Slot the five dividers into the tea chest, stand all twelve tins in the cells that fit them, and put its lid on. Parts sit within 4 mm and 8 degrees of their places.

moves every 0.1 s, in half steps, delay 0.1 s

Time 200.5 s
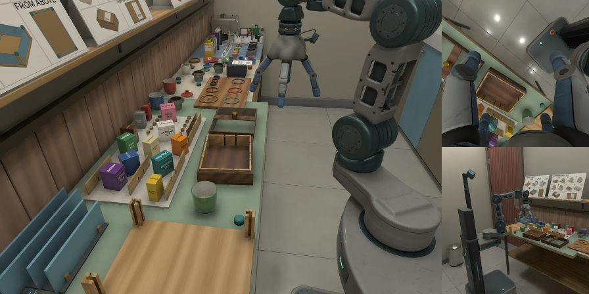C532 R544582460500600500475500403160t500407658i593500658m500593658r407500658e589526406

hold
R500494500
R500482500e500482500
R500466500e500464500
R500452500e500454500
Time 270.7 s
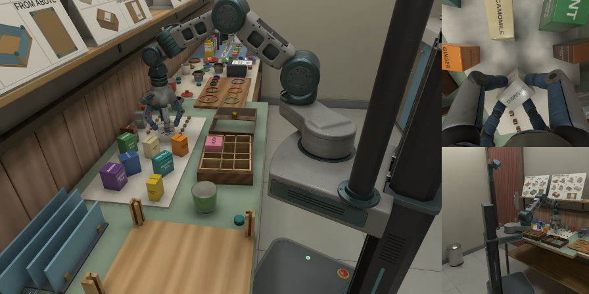C532 R443630499500600500467500594045t500468657i537500657m500532657r462500658e506533482

Ri487500496
R500494500t500503499
R500474500
R504452499500498500500
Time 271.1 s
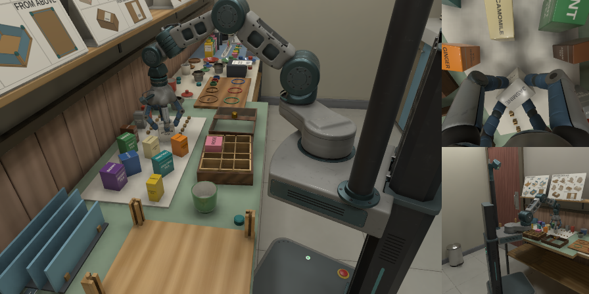C532 R443629499500600500467500594041t500470656i537500657m500530656r463500657e506532482

R515430492500494500500
R531426485500486500500
R555434473500474500500
R575452462500464500500e580456485
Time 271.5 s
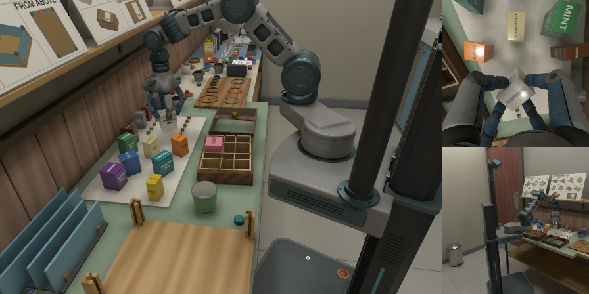C532 R448616497500600500460500591041t500470656i537500657m500530656r463500657e512526481

R586470456500460500500
R591484454500458498500
R593492453498456498500
R593494453498456498500
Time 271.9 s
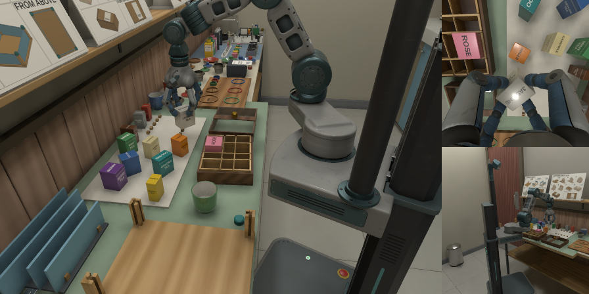C532 R467610487499600501434499575041t500470656i537500657m500530656r463500657e530517477

R593494455498456498500
R593494453500456498500
R593496453500456498500
R593496453498458498500
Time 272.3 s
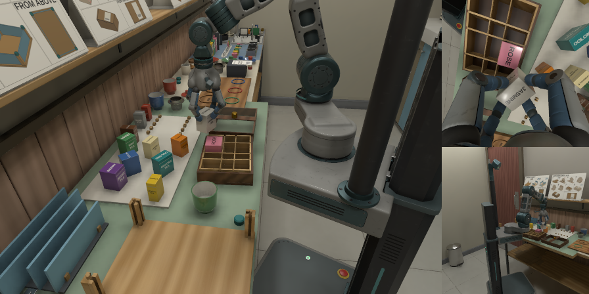C532 R489609476499600501412499547040t500470656i537500657m500530656r463500657e553509472

R593498453498458498500
R589506454498458498500
R584516457498460498500
R569528465498466498500
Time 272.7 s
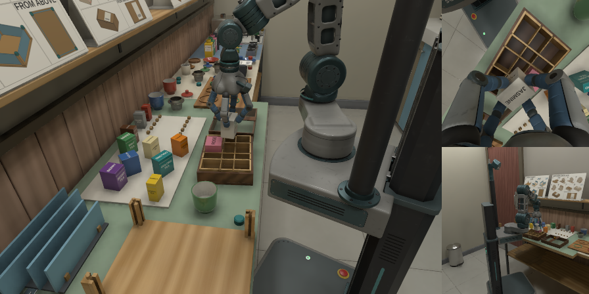C532 R508610466499600501402499518040t500470656i537500657m500530656r463500657e570507471

R544536477500478498500
R522534489500490498500
R507518495
hold
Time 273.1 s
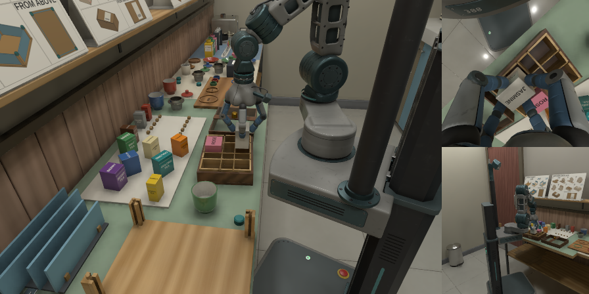C532 R514616463500600501400500507041t500470656i537500657m500530656r463500657e571507470

hold
hold
R500504500
R500510500500498500500e495504491
R500514500
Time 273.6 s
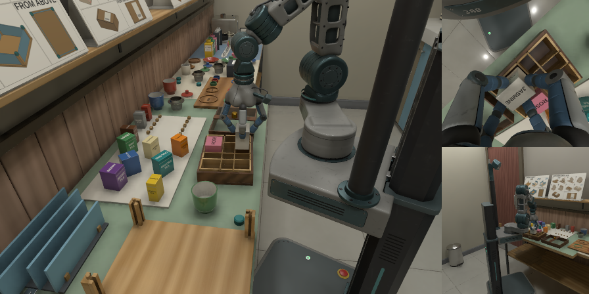C532 R514617463500600501400500508041t500470656i537500657m500530656r463500657e570507470

R502516500
R498520502i487501496
R500524500i487501496
R502528500i487501496r514501496
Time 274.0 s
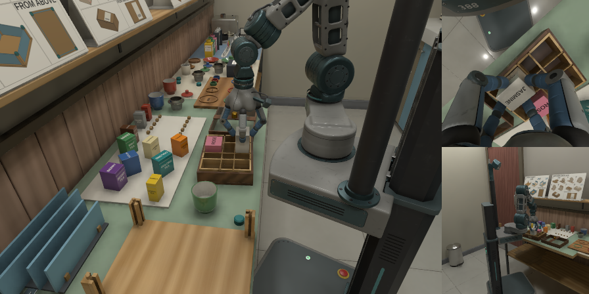C532 R514621463500600501400500507040t500470656i537500657m500530656r463500657e568507469

R500530500i487501496r514501496
R498526500i487501496r514501496
R500522500i487501496r514501496
R502516500i487501496r514501496
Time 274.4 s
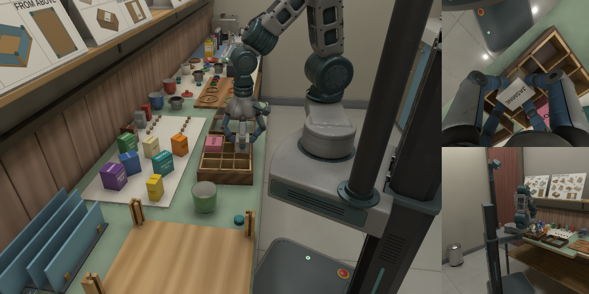C532 R514627463500600501400500507041t500470655i537500657m500530656r463500657e563508469

R500512500i487501496r514501496e497506495
Ri487501496
Ri487501496r514501495
Ri487501496r514501495
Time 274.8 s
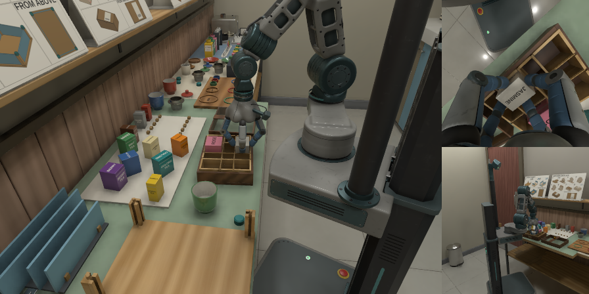C532 R514629463500600501400500507041t500470655i537500657m500530656r463500657e561509468

R500500500i487501496r514501495
Rt500502499i490501497m500494498r510501497
R500502500t500501500i497500499m500498499r503500499
R500506500t500499500i501500500m500501500r499500500
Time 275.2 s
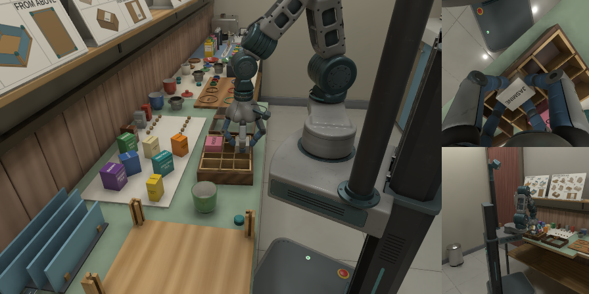C532 R514629463500600501400500507041t500470655i537500657m500530656r463500657e561509468

Rt500497500i503500500m500503500r497500500
Rt500495500i505500500m500505500r495500500
Rt500491501i507500500m500510501r494500500
Rt500492501i503500500r497500500
